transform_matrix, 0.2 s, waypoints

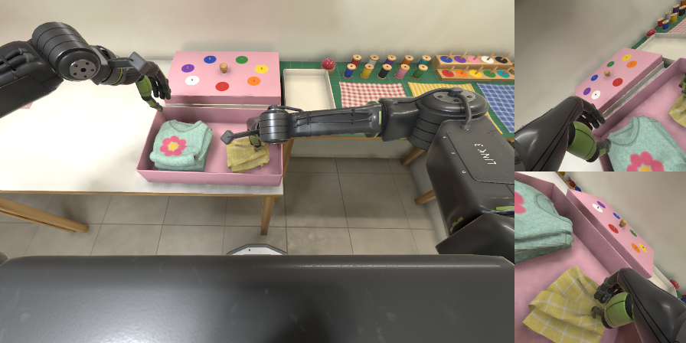R 470 7 27, -2 1 -100, 97 25 -1, 12, tips 15 33 125, 21 60 125, 4 60 125, -13 61 122, -28 63 110. L 510 253 170, 0 -8 -100, -98 18 -1, 27, tips 15 -26 124, 21 -68 126, 4 -68 125, -13 -68 122, -28 -71 109. Base. Head 0 62. Camera 87 2 566, 47 0 -88, 0 -100 0
right matrix: -0.255 0.967 -0.015 0.470 0.967 0.255 0.012 0.007 0.015 -0.012 -1.000 0.027; gripper: 0.012; thumb: 0.015 0.033 0.125; index: 0.021 0.060 0.125; middle: 0.004 0.060 0.125; ring: -0.013 0.061 0.122; little: -0.028 0.063 0.110
left matrix: -0.181 -0.984 -0.002 0.510 -0.980 0.180 -0.084 0.253 0.083 -0.014 -0.996 0.170; gripper: 0.027; thumb: 0.015 -0.026 0.124; index: 0.021 -0.068 0.126; middle: 0.004 -0.068 0.125; ring: -0.013 -0.068 0.122; little: -0.028 -0.071 0.109
base: 0.000 0.000 0.000
head: -0.002 1.080

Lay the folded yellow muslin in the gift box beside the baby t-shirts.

right matrix: -0.264 0.965 -0.014 0.469 0.964 0.264 0.014 0.007 0.017 -0.010 -1.000 0.023; gripper: 0.011; thumb: 0.015 0.034 0.125; index: 0.021 0.061 0.126; middle: 0.004 0.060 0.126; ring: -0.013 0.063 0.122
left matrix: -0.181 -0.984 -0.002 0.510 -0.980 0.180 -0.084 0.252 0.083 -0.014 -0.996 0.170; middle: 0.004 -0.067 0.125
